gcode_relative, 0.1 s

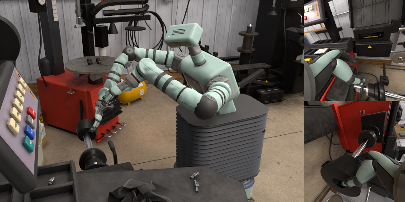R 737 -150 619, 60 -17 -78, 11 98 -14, 63, tips 14 4 105, 18 80 105, 4 80 105. L 692 215 925, 37 -42 -83, -80 -59 -6, 46, tips 13 -10 105, 18 -68 105, 4 -68 106. Camera 878 1278 1403, -30 -86 -41, -95 33 1

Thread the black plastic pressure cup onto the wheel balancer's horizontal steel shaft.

T1 G91 G1 X1.1 Y0.9 Z-0.3 A0.0 B0.0 C0.0 S49.1
T2 G91 G1 X0.0 Y0.0 Z0.0 A0.0 B0.0 C0.0 S46.2
